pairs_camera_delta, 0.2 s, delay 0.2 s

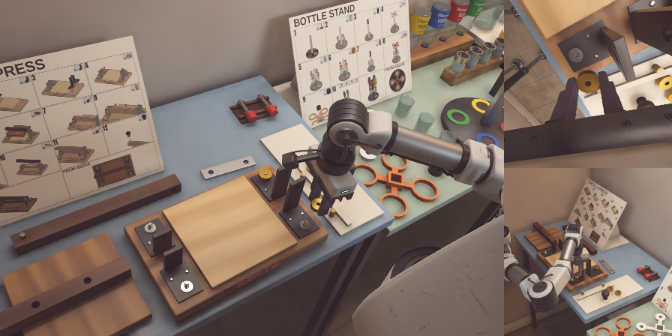R 135 70 1002, -11 65 75, -36 -73 58, 29. Base. Camera 1666, 12 -66 -74

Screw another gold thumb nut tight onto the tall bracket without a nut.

position x=-22 y=+21 z=-9 rotation rx=+0.6 ry=-6.0 rz=-6.3 grip=-10 | base forward=+0 left=+0 turn_left=+0.0
